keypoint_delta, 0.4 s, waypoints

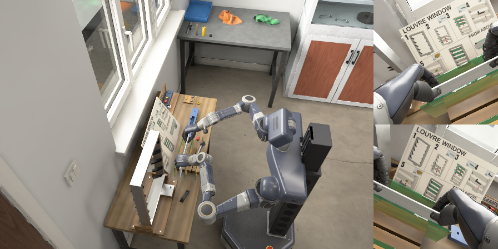R -10 1520 1219, -23 95 -22, -96 -19 19, 0, tips 15 39 125, 19 53 126, 4 53 125, -13 53 122, -28 53 110. L -45 1519 1052, -13 95 29, 96 19 -21, 0, tips 15 -39 124, 21 -53 125, 5 -53 124, -13 -52 122, -28 -53 110. Base. Camera 1617, -1 74 67, 100 1 0

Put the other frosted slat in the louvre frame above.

R500428500499500501499500501t506542475i500477489m500490495r502492496l502496498 L500428499499500501499500501t506460476i498522489m500509495r501507497l501504499 B500500500
